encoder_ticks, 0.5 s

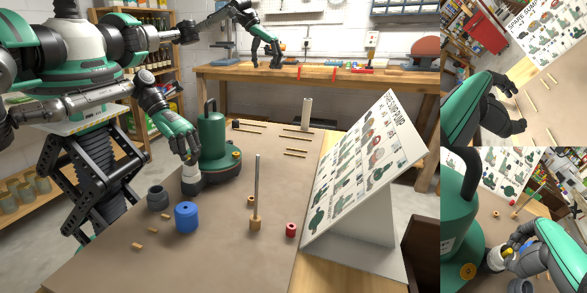R joints 71 42 -82 122 27 -93 94, 469 -88 942, 12 1 -99, 96 -27 11, 19, tips 15 29 124, 24 63 125, 6 62 125, -10 39 65, -22 39 59. L joints 101 72 -81 98 81 -70 22, 549 345 1125, 1 -1 -100, -100 10 -1, 49, tips 16 -15 124, 24 -79 125, 6 -79 125, -10 -40 66, -21 -39 60. Torso joints 291. Base. Camera 793 -582 1254, -38 82 -43, 91 41 -3
2855,2525,1109,3441,2359,994,3113,19,15,29,124,24,63,125,6,62,125,-10,39,65,-22,39,59,3203,2865,1126,3166,2968,1252,2303,49,16,-15,124,24,-79,125,6,-79,125,-10,-40,66,-21,-39,60,291,0,0,2048

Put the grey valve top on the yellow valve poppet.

2899,2551,1142,3468,2420,980,3080,16,15,32,124,23,63,126,6,62,125,-10,40,66,-21,40,58,3205,2865,1127,3166,2969,1249,2303,49,16,-14,124,23,-79,125,6,-79,125,-10,-41,65,-21,-39,60,290,0,0,2048
